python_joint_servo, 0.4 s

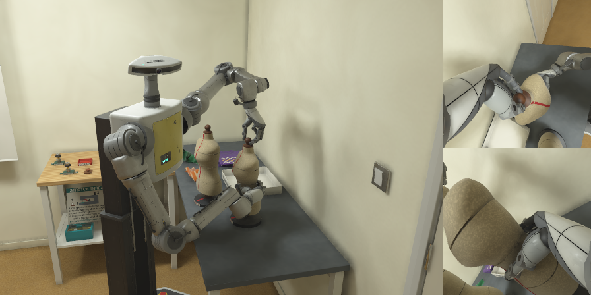R joints 22 1 -58 98 72 -30 38, 358 317 198, -63 78 -7, 78 63 0, 88, tips 9 -6 134, 25 98 136, 6 99 135, -11 102 131. L joints 76 108 -63 135 -79 76 -136, 348 328 422, -37 2 -93, -93 3 37, 20, tips 15 -30 134, 25 -68 135, 1 -64 135, -11 -46 60. Torso joints 804. Base. Camera 893 -1259 985, -37 86 -34, 92 39 0
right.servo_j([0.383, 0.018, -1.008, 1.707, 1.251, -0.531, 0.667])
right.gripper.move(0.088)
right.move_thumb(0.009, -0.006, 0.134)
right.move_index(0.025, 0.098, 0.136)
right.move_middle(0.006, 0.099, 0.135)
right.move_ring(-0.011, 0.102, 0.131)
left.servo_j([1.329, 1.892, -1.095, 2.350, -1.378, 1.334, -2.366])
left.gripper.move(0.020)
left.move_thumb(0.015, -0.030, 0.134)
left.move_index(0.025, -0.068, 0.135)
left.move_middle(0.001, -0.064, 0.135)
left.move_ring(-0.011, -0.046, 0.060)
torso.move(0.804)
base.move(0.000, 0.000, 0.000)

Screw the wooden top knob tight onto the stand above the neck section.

right.servo_j([0.387, 0.021, -1.009, 1.708, 1.262, -0.535, 0.662])
right.gripper.move(0.073)
right.move_thumb(0.008, 0.016, 0.136)
right.move_index(0.024, 0.081, 0.136)
right.move_middle(0.005, 0.092, 0.135)
right.move_ring(-0.011, 0.098, 0.132)
left.servo_j([1.286, 1.900, -1.097, 2.318, -1.271, 1.227, -2.940])
left.gripper.move(0.004)
left.move_thumb(0.021, -0.069, 0.117)
left.move_index(0.023, -0.049, 0.128)
left.move_middle(0.006, -0.048, 0.126)
